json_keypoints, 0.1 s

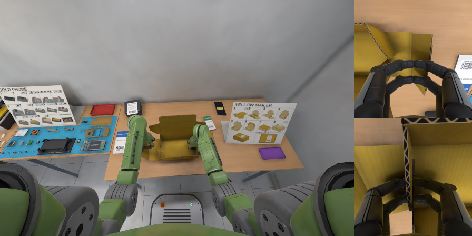R 465 -126 5, 11 0 -99, -6 100 0, 0, tips 19 -9 129, 18 5 129, -18 7 129, -18 -7 129. L 439 191 79, -1 0 -100, -6 100 0, 0, tips 19 7 131, 18 -4 130, -18 -5 131, -18 6 131. Base. Head 0 55. Camera 101 1 864, 57 0 -82, 0 -100 0
{"right": {"points": [451.4, -126.2, 123.8, 465.6, -135.7, 4.6, 464.3, -115.7, 4.5], "thumb": [19.0, -8.8, 129.4], "index": [18.4, 4.8, 128.9], "middle": [-18.4, 7.5, 128.8], "ring": [-18.4, -7.3, 129.2]}, "left": {"points": [439.7, 191.0, 198.9, 438.3, 201.3, 79.0, 439.5, 181.4, 78.9], "thumb": [18.8, 6.5, 130.6], "index": [18.4, -4.2, 130.3], "middle": [-18.4, -5.1, 130.8], "ring": [-18.4, 6.1, 131.0]}, "base": [0.0, 0.0, 0.000], "head": [-0.001, 0.960]}

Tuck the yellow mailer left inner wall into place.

{"right": {"points": [452.5, -126.5, 116.8, 465.5, -136.1, -2.6, 464.2, -116.1, -2.6], "thumb": [18.8, -3.0, 125.6], "index": [18.4, -4.8, 123.6], "middle": [-18.4, -6.0, 121.8], "ring": [-18.4, 5.7, 123.1]}, "left": {"points": [441.3, 190.3, 198.6, 439.7, 200.5, 78.6, 440.9, 180.6, 78.6], "thumb": [18.8, 6.5, 129.5], "index": [18.4, -2.1, 129.3], "middle": [-18.4, -2.1, 128.8], "ring": [-18.4, 3.2, 129.0]}}
